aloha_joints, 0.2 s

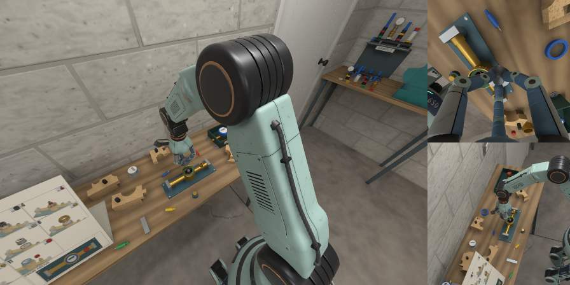R joints -3 21 105 -1 45 63, 463 27 94, 2 0 -100, 52 -86 1, 16, tips 0 -16 146, 14 8 146, -14 8 146. Torso joints 266. Base. Camera 38 164 655, 56 -40 -73, -58 -81 0
[-0.059, 0.361, 1.838, -0.017, 0.782, 1.095, 0.11, 0.000, -0.016, 0.146, 0.014, 0.008, 0.146, -0.014, 0.008, 0.146, 0.266, 0.000, 0.000, 0.000]

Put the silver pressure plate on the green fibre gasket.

[-0.076, 0.289, 1.957, -0.023, 0.747, 1.102, 0.01, 0.000, -0.009, 0.143, 0.004, 0.002, 0.142, -0.005, 0.003, 0.142, 0.266, 0.000, 0.000, 0.000]
